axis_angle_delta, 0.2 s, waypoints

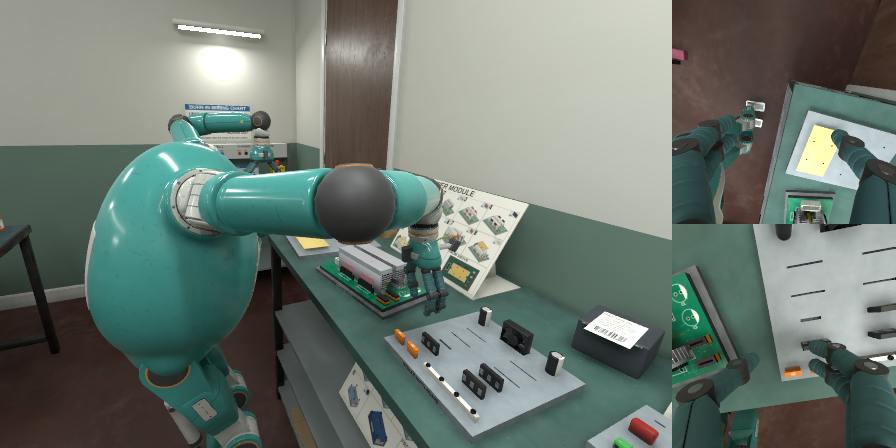R 430 -366 106, 12 -1 -99, -13 -99 -1, 54, tips 0 -36 145, 12 35 147, -12 35 147. L 267 403 220, -1 0 -100, 99 15 -1, 105, tips 0 62 145, 12 -61 147, -12 -61 147. Base. Camera -19 -864 482, 41 86 -31, 91 -42 2

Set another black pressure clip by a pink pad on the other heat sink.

right position: -1.3 -3.4 -0.6; rotation: 0.02 -0.33 -0.94 0.6; gripper: 5.5; thumb: 0.0 -0.1 0.0; index: 0.0 -0.1 0.0; middle: 0.0 0.0 0.0
left position: 0.0 0.0 -0.1; rotation: -0.56 0.09 -0.83 0.2; gripper: 10.5; thumb: 0.0 0.0 0.0; index: 0.0 0.0 0.0; middle: 0.0 0.0 0.0
base: 0.0 0.0 0.0
